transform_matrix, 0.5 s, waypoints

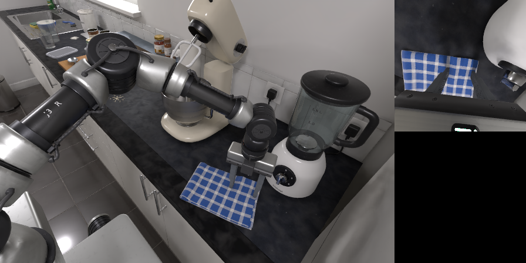R 571 -143 926, 0 -1 -100, 36 -93 1, 67. Camera 183 -325 1521, 52 54 -66, 73 -68 1
matrix: 0.933 0.360 -0.001 0.571 0.360 -0.933 -0.011 -0.143 -0.005 0.010 -1.000 0.926; gripper: 0.067

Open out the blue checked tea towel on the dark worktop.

matrix: 0.767 0.642 -0.001 0.603 0.642 -0.767 0.005 -0.084 0.002 -0.004 -1.000 0.923; gripper: 0.068
